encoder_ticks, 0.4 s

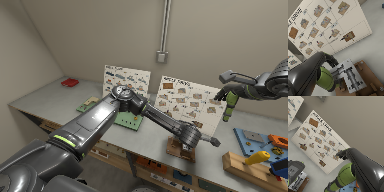R joints 92 52 -64 121 -110 98 -117, 457 -194 314, 0 0 -100, 100 0 0, 96, tips 15 -12 123, 21 106 124, 4 106 125, -13 107 122, -28 104 102. L joints 84 0 -106 100 45 -86 108, 428 -92 68, 0 1 -100, -100 -2 0, 38, tips 15 -20 124, 24 -73 125, 7 -73 125, -10 -43 56, -22 -42 51. Torso joints 463. Base. Head 18 40. Camera 105 23 601, 73 23 -64, 30 -95 0
3090,2637,1315,3425,797,3160,717,96,15,-12,123,21,106,124,4,106,125,-13,107,122,-28,104,102,3003,2052,840,3181,2558,1073,3280,38,15,-20,124,24,-73,125,7,-73,125,-10,-43,56,-22,-42,51,463,0,0,2048,2249,2502

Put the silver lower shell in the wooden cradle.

3090,2637,1315,3425,797,3160,717,96,15,-12,123,21,106,124,4,106,125,-13,107,122,-28,104,102,3003,2058,840,3187,2556,1074,3281,23,19,-60,109,22,-51,119,5,-52,117,-10,-43,56,-21,-42,51,463,0,0,2048,2249,2502
